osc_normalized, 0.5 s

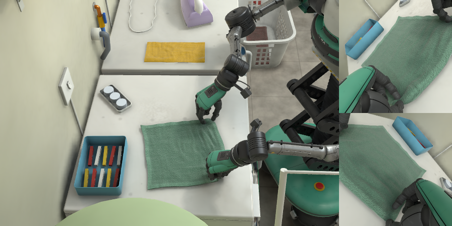R 589 64 16, 0 0 -100, 100 6 0, 9, tips 15 30 124, 15 66 125, 6 44 74, -10 40 66, -22 39 59. L 643 282 14, 0 0 -100, -81 59 0, 0, tips 17 -39 121, 18 -55 122, 6 -43 70, -10 -40 62, -21 -40 56. Camera 965 990 1166, -17 -65 -74, -95 32 -7

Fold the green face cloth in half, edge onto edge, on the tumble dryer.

[0.048, 0.003, 0.008, 0.000, 0.000, 0.000, 0.99, -0.001, 0.033, -0.001, 0.003, -0.044, 0.001, 0.000, 0.000, 0.000, 0.000, 0.000, 0.000, 0.000, 0.000, 0.000, 0.037, -0.029, -0.009, 0.000, 0.000, 0.000, 1.00, 0.001, -0.030, -0.015, 0.006, 0.033, -0.016, 0.001, -0.001, -0.029, 0.001, -0.003, -0.023, -0.003, 0.000, -0.015]
